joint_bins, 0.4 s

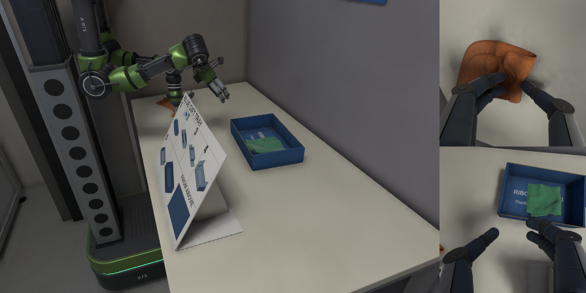R joints 15 -12 123 44 -99 66, 463 -224 201, 50 0 -87, 16 -98 9, 42, tips 0 -30 145, 12 29 147, -12 29 146. L joints -38 -10 98 14 -84 103, 341 58 30, 17 39 -91, -36 -83 -43, 24, tips 0 21 146, 12 -20 147, -12 -20 147. Torso joints 747. Base. Camera 156 -1223 625, 24 81 -53, 95 -30 -4

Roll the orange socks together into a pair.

128 128 128 128 128 128 87 128 128 128 128 128 128 128 128 128 151 124 131 156 126 103 63 128 131 128 128 126 128 128 125 128 128 128 128 128
